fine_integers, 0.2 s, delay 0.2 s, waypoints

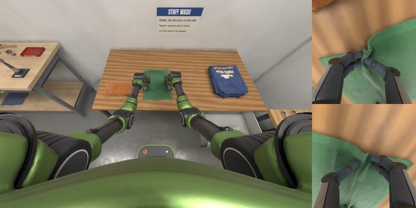R 689 -113 839, -3 -1 -100, -89 -45 3, 27, tips 0 -21 144, 12 23 146, -12 23 146. L 681 91 838, -2 2 -100, 90 -43 -2, 1, tips 0 8 143, 12 -10 145, -12 -10 145. Base. Head 0 63. Camera 97 0 1663, 45 0 -89, 0 -100 0
68947,-11304,83854,26491,-16399,-251,2717,0,-2119,14389,1151,2276,14589,-1152,2340,14596,68062,9089,83770,-26329,-16688,121,108,0,846,14265,1152,-958,14491,-1151,-985,14470,0,0,0,-16,10994

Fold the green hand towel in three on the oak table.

69147,-11105,83654,26497,-16446,-195,5478,0,-3726,14510,1152,3562,14648,-1152,3568,14654,68064,9048,83572,-26334,-16685,115,27,0,-961,13260,1151,530,13795,-1151,490,13852,90,5,0,-95,11012
